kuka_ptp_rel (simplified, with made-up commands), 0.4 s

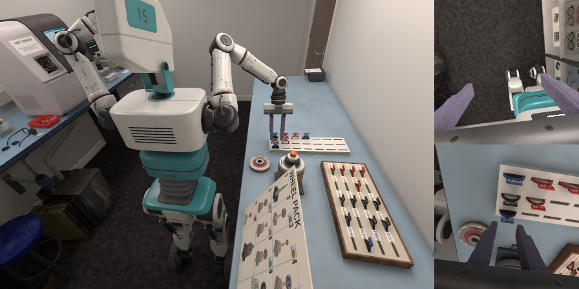R joints 130 -11 126 117 34 58 110, 244 -443 87, -37 -1 -93, 3 -100 0, 36. L joints 161 28 -118 84 149 -109 50, 335 163 433, 0 0 -100, 0 -100 0, 128. Torso joints 389. Base. Camera -566 -377 700, 75 22 -62, 20 -97 -11

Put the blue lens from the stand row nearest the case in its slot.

R: PTP_REL {A1 -2.24, A2 1.90, A3 2.76, A4 0.03, A5 1.70, A6 -3.83, A7 0.50}
L: PTP_REL {A1 0.03, A2 0.09, A3 -0.01, A4 0.14, A5 -0.01, A6 0.06, A7 0.03}
